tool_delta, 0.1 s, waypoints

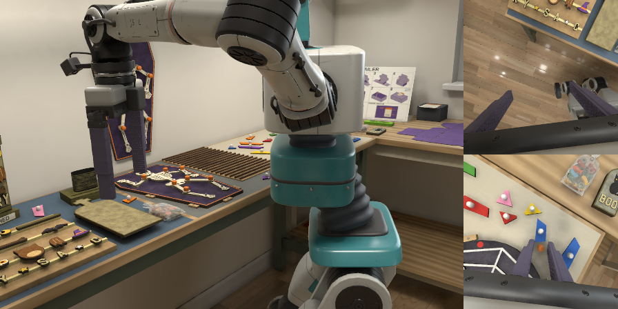R 459 462 1914, 10 94 33, 95 0 -30, 30. L -196 241 743, 0 100 0, 18 0 98, 128. Base. Camera 478, -1 27 96, 100 4 0

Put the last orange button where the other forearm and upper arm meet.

R500500500500500500470 L500500499 B500500500
